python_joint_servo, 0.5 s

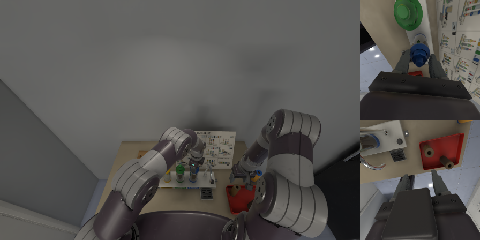R joints 23 20 40 109 -1 11 -22, 332 -303 273, 0 0 -100, 0 -100 0, 59. L joints -36 55 27 65 1 33 -79, 437 -88 205, -1 0 -100, 91 -42 -1, 48. Torso joints 986. Base. Camera 25 -2 1015, 71 1 -70, 1 -100 0
right.servo_j([0.395, 0.350, 0.702, 1.904, -0.014, 0.189, -0.383])
right.gripper.move(0.059)
left.servo_j([-0.631, 0.956, 0.479, 1.133, 0.012, 0.582, -1.384])
left.gripper.move(0.048)
torso.move(0.986)
base.move(0.000, 0.000, 0.000)

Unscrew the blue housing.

right.servo_j([0.395, 0.350, 0.702, 1.903, -0.014, 0.189, -0.383])
left.servo_j([-0.634, 0.953, 0.482, 1.136, 0.005, 0.575, -1.585])
left.gripper.move(0.000)
